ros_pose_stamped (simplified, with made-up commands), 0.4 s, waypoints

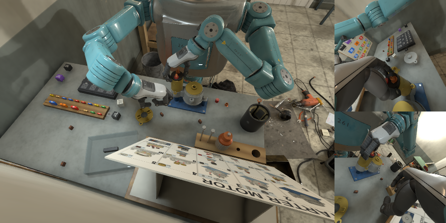R 559 -50 193, 0 1 -100, -40 92 0, 19, tips 17 23 107, 17 70 108, 6 44 74. L 389 -17 173, -1 0 -100, -48 88 0, 44, tips 15 -17 124, 24 -76 125, 5 -76 125. Base. Camera 847 83 668, -49 -16 -85, -26 97 -4
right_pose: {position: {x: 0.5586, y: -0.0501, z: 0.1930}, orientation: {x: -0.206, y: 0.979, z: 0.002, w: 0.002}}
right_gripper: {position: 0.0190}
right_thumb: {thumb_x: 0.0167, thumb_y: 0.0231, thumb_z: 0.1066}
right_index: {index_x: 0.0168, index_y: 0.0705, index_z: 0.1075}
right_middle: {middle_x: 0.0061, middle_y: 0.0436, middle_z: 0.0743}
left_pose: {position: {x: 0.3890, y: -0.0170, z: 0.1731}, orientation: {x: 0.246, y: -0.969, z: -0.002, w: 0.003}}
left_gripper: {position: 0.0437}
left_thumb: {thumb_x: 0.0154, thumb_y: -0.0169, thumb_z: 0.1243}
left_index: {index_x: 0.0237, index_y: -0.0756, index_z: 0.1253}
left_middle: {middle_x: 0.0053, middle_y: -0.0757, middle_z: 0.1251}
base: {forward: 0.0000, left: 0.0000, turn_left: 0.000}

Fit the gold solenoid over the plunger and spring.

right_pose: {position: {x: 0.5586, y: -0.0501, z: 0.1931}, orientation: {x: -0.206, y: 0.979, z: 0.002, w: 0.002}}
right_gripper: {position: 0.0191}
right_thumb: {thumb_x: 0.0167, thumb_y: 0.0230, thumb_z: 0.1066}
right_index: {index_x: 0.0165, index_y: 0.0705, index_z: 0.1074}
right_middle: {middle_x: 0.0062, middle_y: 0.0436, middle_z: 0.0744}
left_pose: {position: {x: 0.3890, y: -0.0171, z: 0.1730}, orientation: {x: 0.245, y: -0.969, z: -0.002, w: 0.003}}
left_gripper: {position: 0.0214}
left_thumb: {thumb_x: 0.0152, thumb_y: -0.0258, thumb_z: 0.1227}
left_index: {index_x: 0.0228, index_y: -0.0709, index_z: 0.1248}
left_middle: {middle_x: 0.0058, middle_y: -0.0718, middle_z: 0.1241}
